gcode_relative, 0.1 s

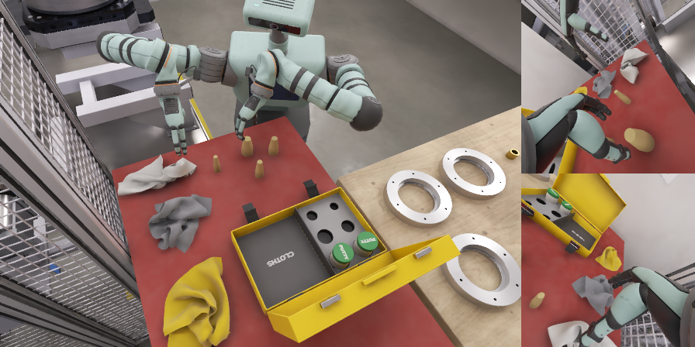R 487 -252 182, 0 0 -100, 98 22 0, 81, tips 13 -10 103, 18 89 104, 3 90 105. L 378 -84 117, 0 0 -100, -85 53 0, 58, tips 13 -4 105, 18 -74 106, 3 -75 106. Base. Camera 1039 -32 792, -59 0 -81, -5 100 3

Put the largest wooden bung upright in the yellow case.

T1 G91 G1 X0.3 Y0.4 Z-0.1
T2 G91 G1 X-0.2 Y-0.3 Z-6.4 A0.1 B-0.1 C-0.2 S58.9
